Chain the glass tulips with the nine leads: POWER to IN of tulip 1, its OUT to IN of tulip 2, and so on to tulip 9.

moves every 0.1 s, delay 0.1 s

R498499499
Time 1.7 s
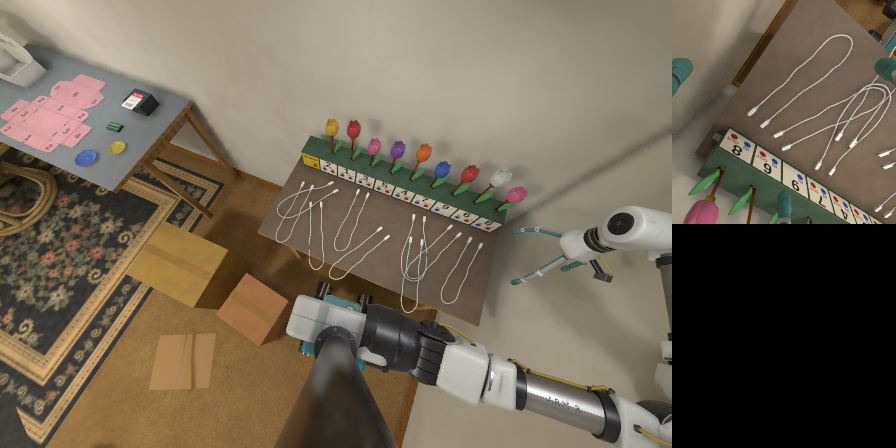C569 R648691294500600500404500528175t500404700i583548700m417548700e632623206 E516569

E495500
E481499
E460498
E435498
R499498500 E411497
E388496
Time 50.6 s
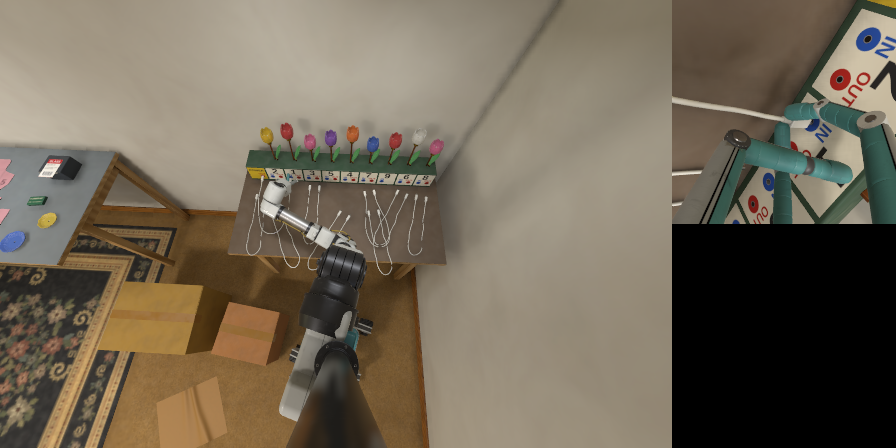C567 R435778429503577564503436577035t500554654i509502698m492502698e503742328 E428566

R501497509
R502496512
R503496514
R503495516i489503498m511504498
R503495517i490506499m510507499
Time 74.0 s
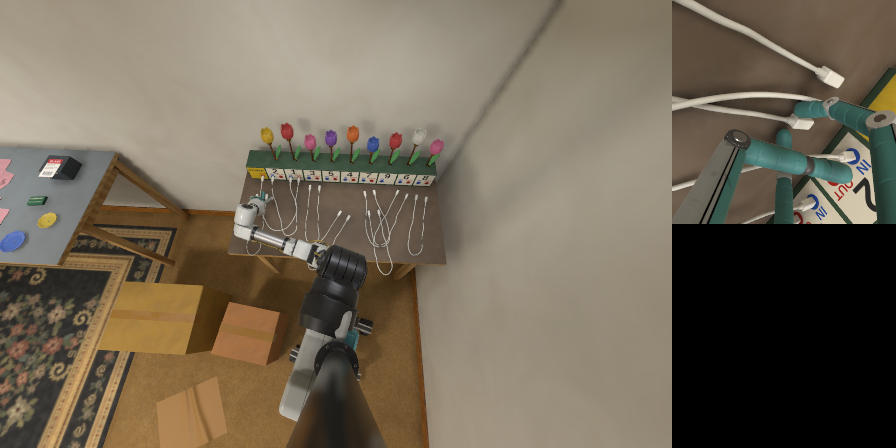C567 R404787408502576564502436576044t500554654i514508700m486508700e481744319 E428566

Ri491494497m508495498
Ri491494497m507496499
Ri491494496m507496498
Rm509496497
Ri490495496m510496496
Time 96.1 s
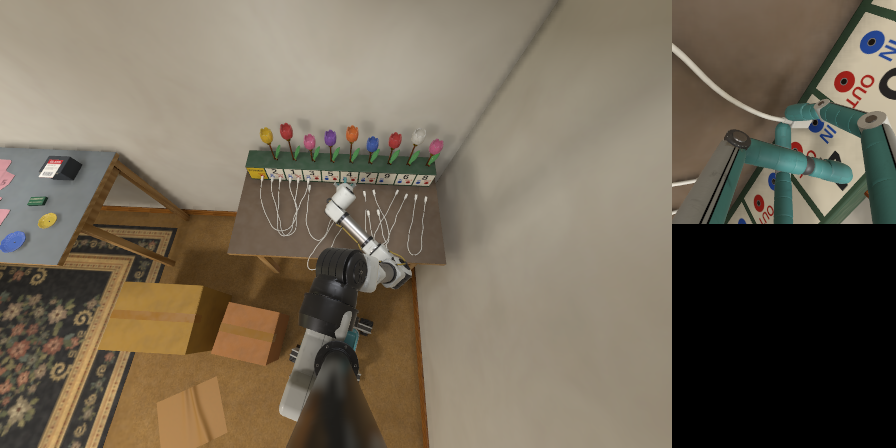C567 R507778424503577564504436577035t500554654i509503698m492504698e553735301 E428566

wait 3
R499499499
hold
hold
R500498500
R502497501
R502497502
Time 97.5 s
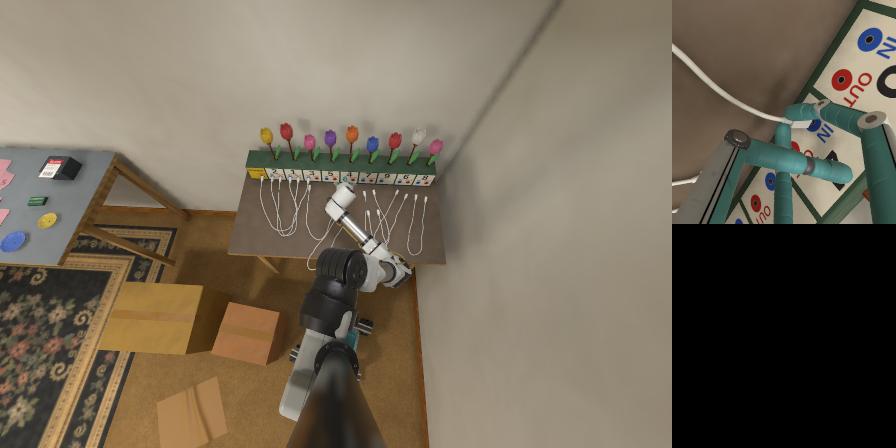C567 R507778426504577564504436577035t500554654i509503698m492504698e553735302 E428566

R498498503500499500500
R498498503
R498498503
hold
hold
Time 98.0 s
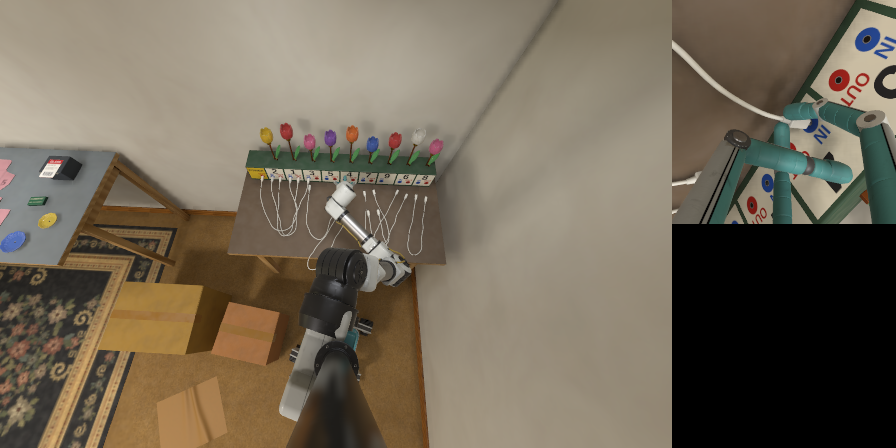C567 R507778427503577564504436577035t500554654i509501698m492502698e552735304 E428566

hold
R499498502
R500498503
R500497508
R500496513
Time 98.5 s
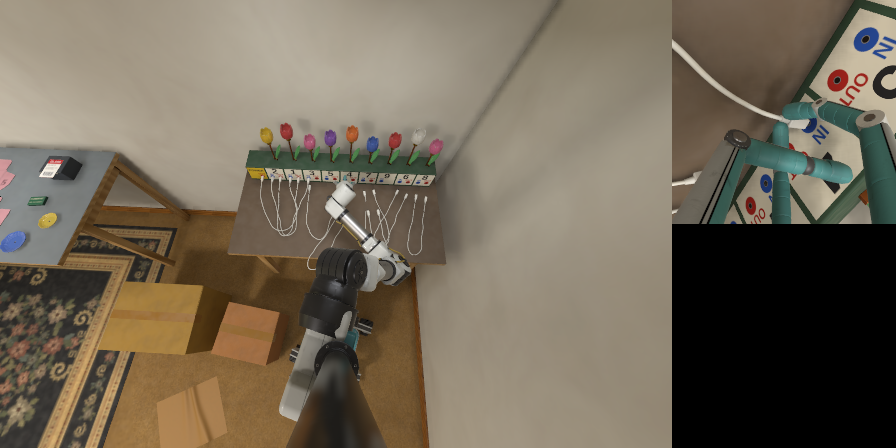C567 R507778427503577564504436577034t500554654i509500698m492501697e552735304 E428566

R500495517
R500495518501500500500i490504498
R500496516i490508499m510506499
R500497509i491510500m509507499
R500500497i493513501m509511500
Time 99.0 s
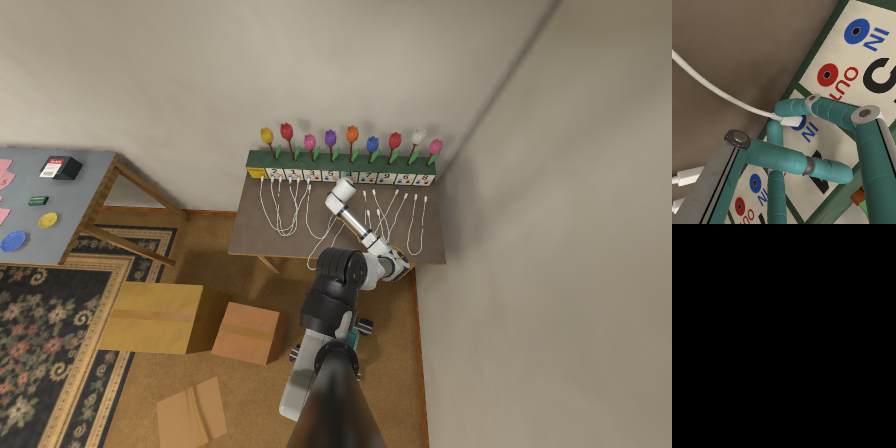C566 R507777432503577563504437577037t500554654i508492695m491495696e552734309 E428566

R499502487i489509499m512508499
R499502486m512506498
hold
hold
Ri489499496
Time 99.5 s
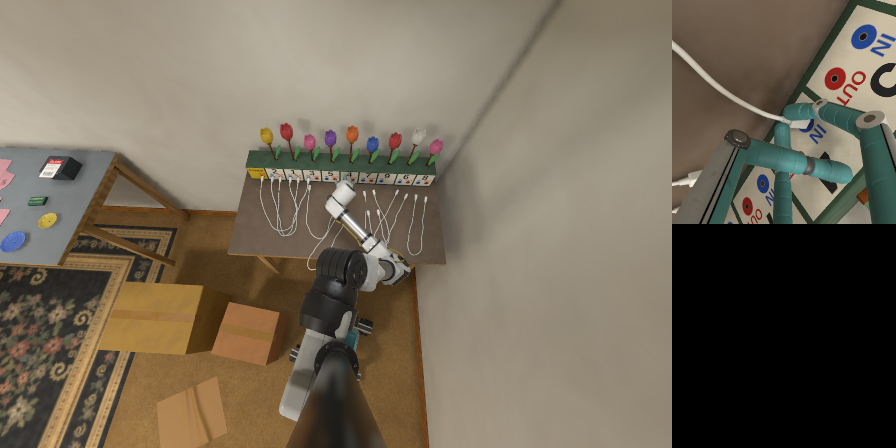C567 R507778428503577564503436577035t500554654i508501698m491503698e552735304 E428566

Ri489498496
Rm512497496
Ri512507500m487507500
Ri512506498m488506498
Ri512505498m489505498
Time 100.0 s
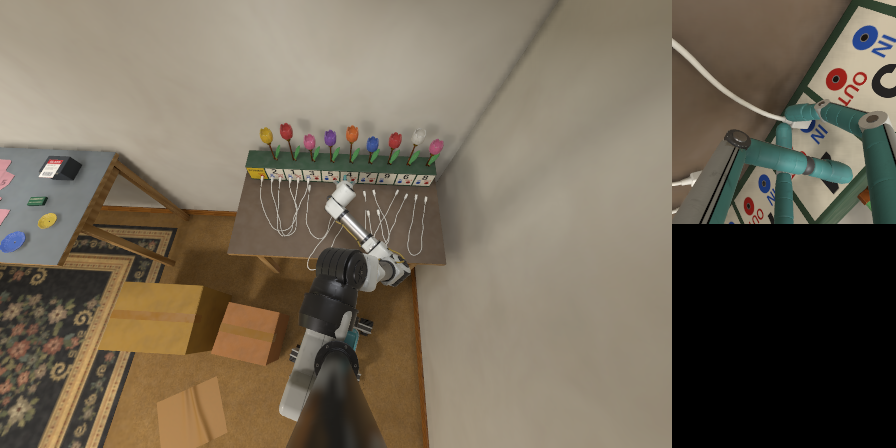C567 R507778427503577564504436577041t500554654i512505697m488507697e552735303 E428566

Ri504503501m496502501
Ri498501503m502500503
Ri496500503m504499503
hold
Ri497500500
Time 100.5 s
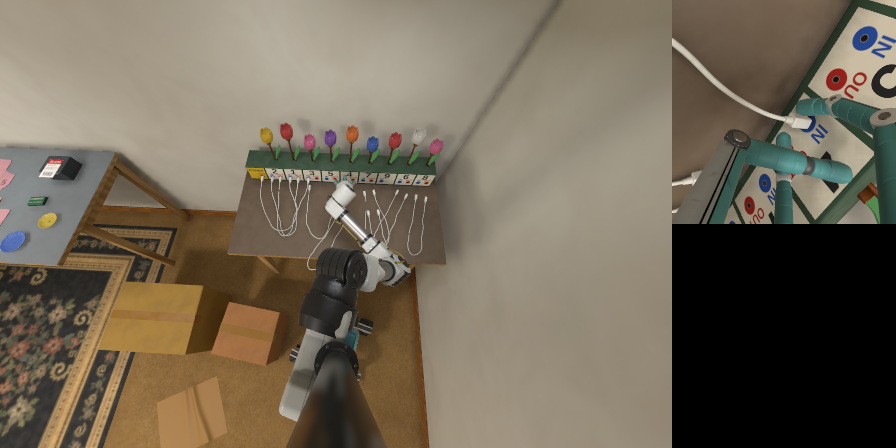C567 R507778427503577564503436577049t500554654i517509699m483510699e552735303 E428566

hold
hold
R497488494e504497503
R492479489e504497503
R475477483e495502505
R458484479500501500500e482510507
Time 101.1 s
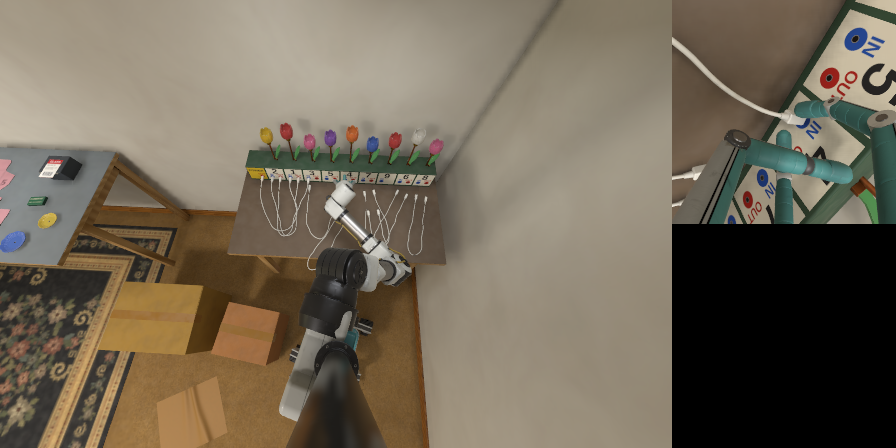C567 R506774426503577564504436576047t500554654i515509699m484509699e553735303 E428566

R444492477e471515510
R437496477e465518511
R435497477500501500500e461518512
R434498477e458517512
R434498477500501500500e456516512
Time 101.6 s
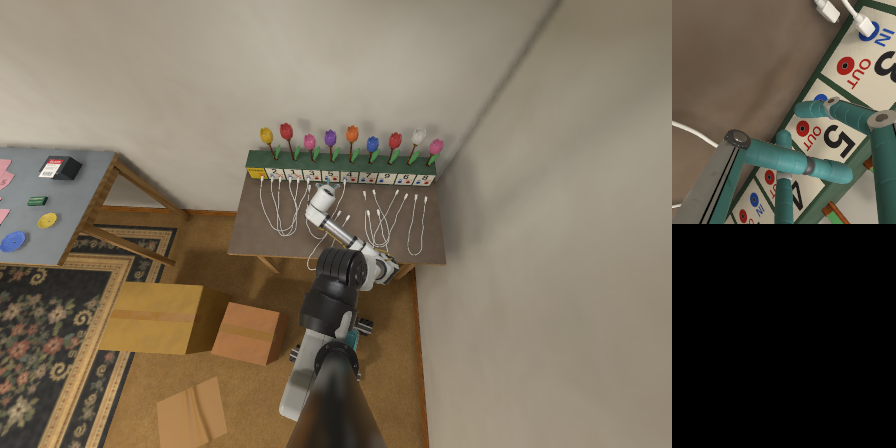C567 R483771417504577564505436576047t500554654i515509699m484509699e543740306 E428566

R436499477e456514511
R444499479500501500500e460511509
R454499483
R471499489
hold
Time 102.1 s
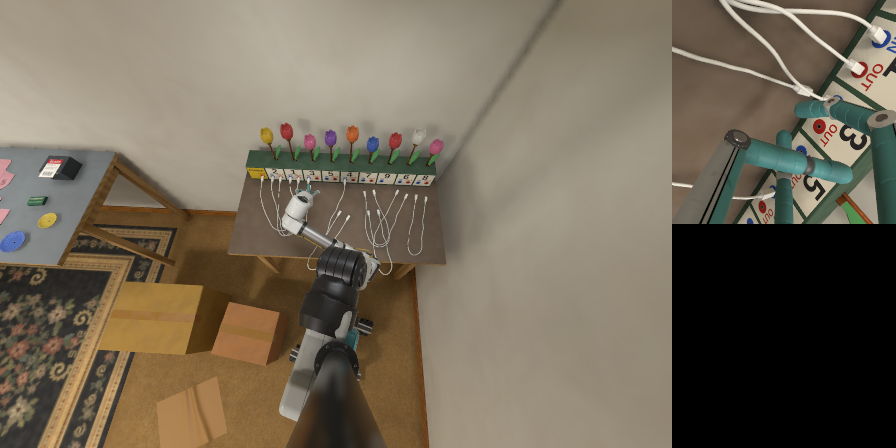C567 R461772409505576564505436576047t500554654i515509699m484509699e526746310 E428566

R495498497
hold
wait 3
R501499499
R502499499
hold
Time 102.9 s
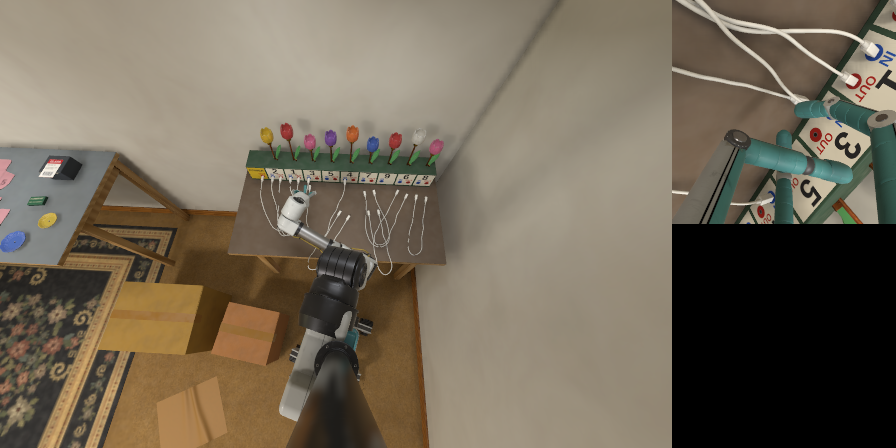C567 R458772408505577564505436576047t500554654i515509699m484509699e523746310 E428566

hold
hold
hold
Ri490494500m510494500
hold
hold
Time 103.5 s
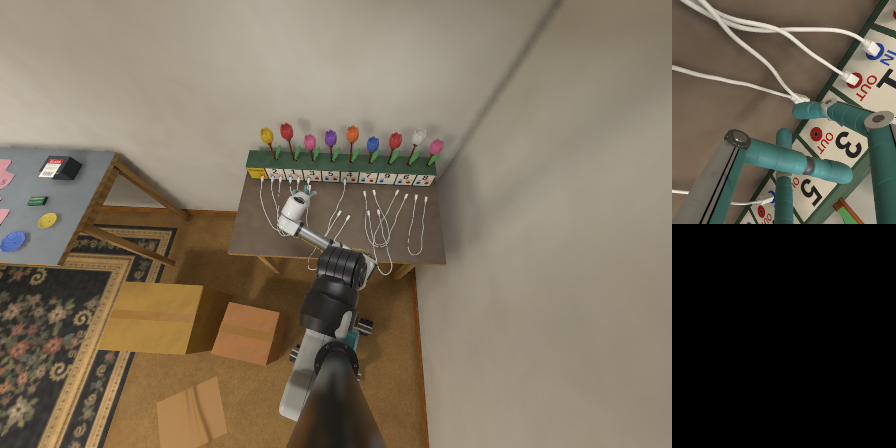C567 R459772408505577564505436576039t500554654i510506699m489506700e524746310 E428566

hold
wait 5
R501507498
R501517498
R501526498500501500500
R501529498
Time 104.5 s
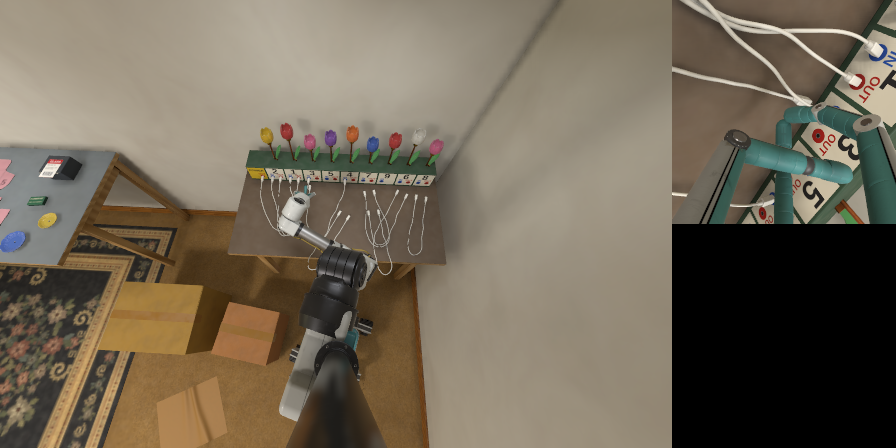C567 R459774408505577564505436576032t500554654i506503699m494503699e524747309 E428566

R501529498
R501525499e504500496
R500516499
hold
hold
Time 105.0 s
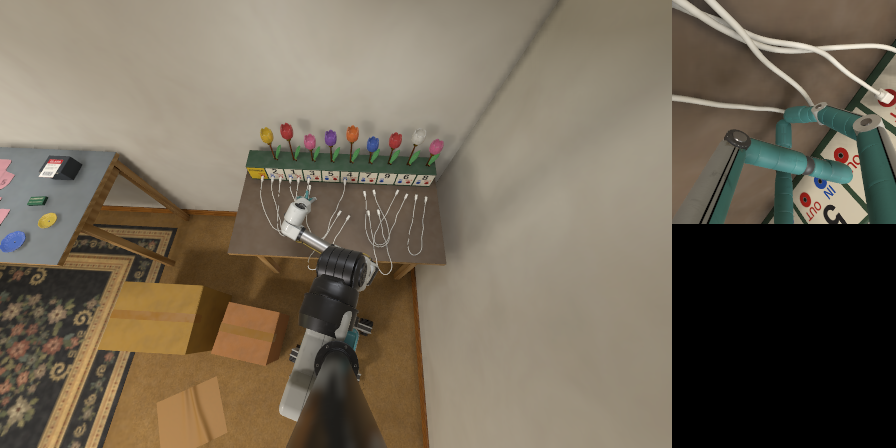C567 R459785408505577564506436576032t500554654i506503699m494503699e525747306 E428566

hold
hold
R502499495500499500500
R505499488500497500500
R508500479500495500500
R510500473500494500500
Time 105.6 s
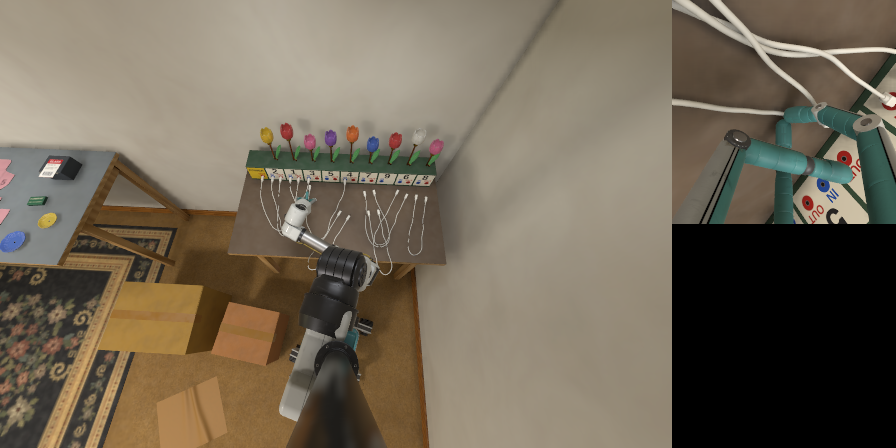C567 R460786407505577564505436576032t500554654i506503699m494503699e526747305 E428566

R511499471500494500500
R511499472500494500500
R509500478500495500500
R506500486
hold
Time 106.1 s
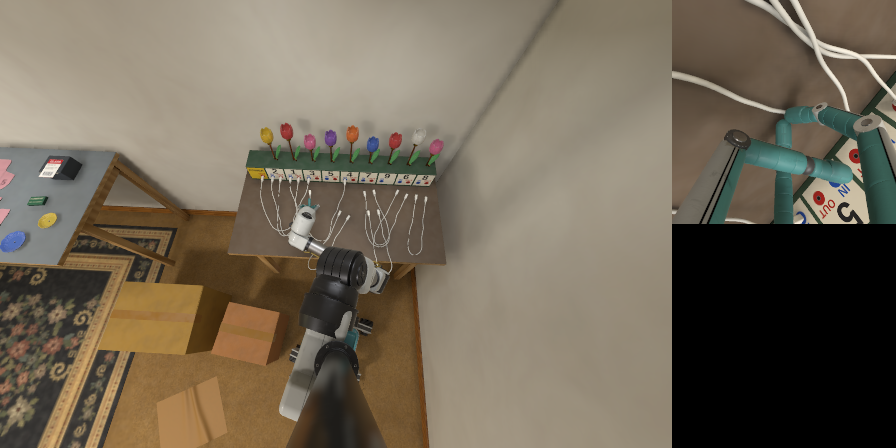C567 R463786397499577564499436577032t500554654i506504700m494503699e535745297 E428566

hold
hold
R500488498
R500477498
R499464500
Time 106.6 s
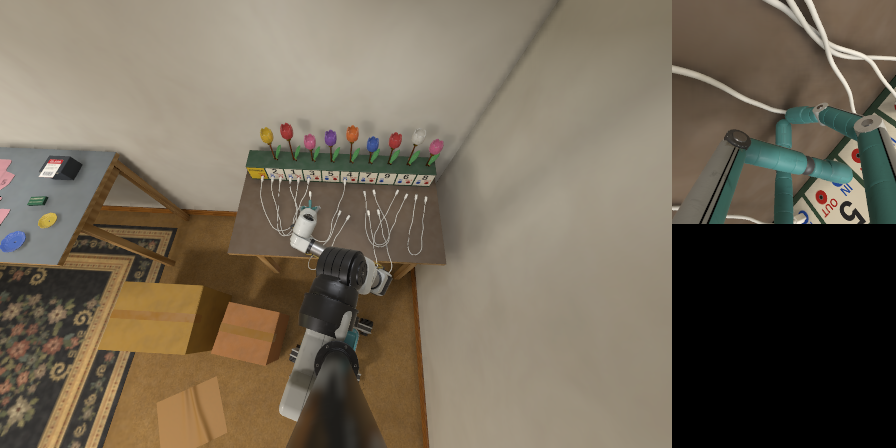C567 R464786395498577564498436577032t500554654i506504700m494503699e537745296 E428566

R499458504
R499465520e494498527
R500478536e493496535
R500490543
R500495539
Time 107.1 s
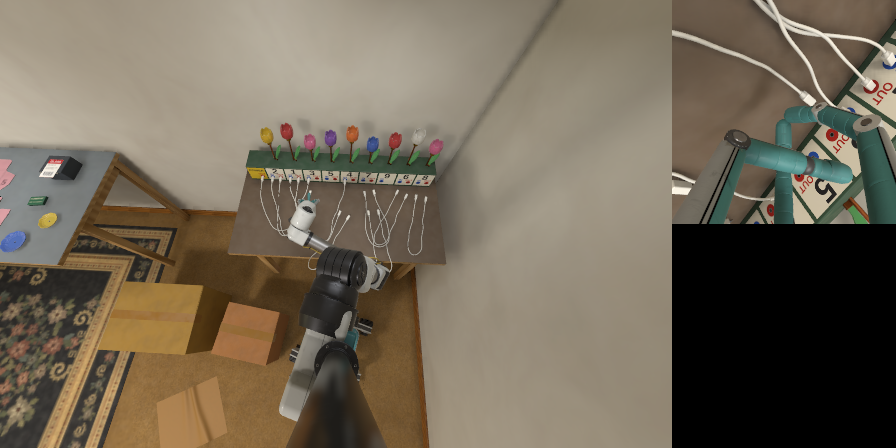C566 R463773401498577564498436577032t500554654i506504699m494503699e534745303 E428566

R500497525501500500500
hold
hold
hold
hold
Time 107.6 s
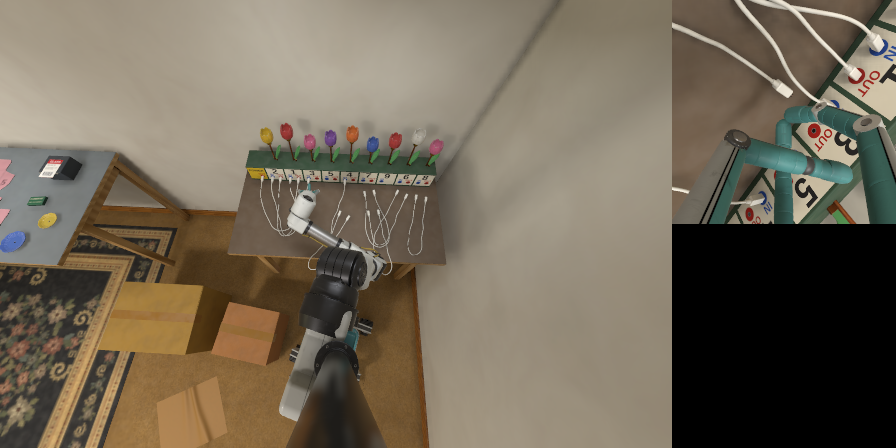C567 R463772411498576565498435576032t500554654i506504699m494503699e532744310 E428566

R500499499
hold
hold
R499499499
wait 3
Ri504502500m496503500
hold
Ri505503500m496503500
